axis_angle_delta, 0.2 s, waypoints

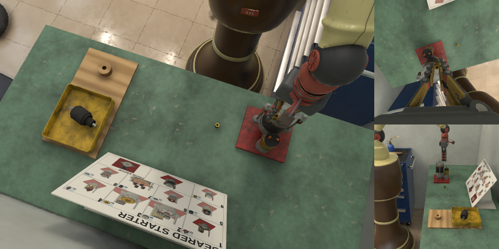R 602 114 1079, 1 -1 -100, -36 -93 1, 11. Base. Camera 871 -75 1741, -27 -5 -96, -23 97 1

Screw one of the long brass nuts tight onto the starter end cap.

position: -2.0 5.2 -0.6; rotation: 0.51 0.20 0.83 1.2; gripper: 0.0
base: 0.0 0.0 0.0
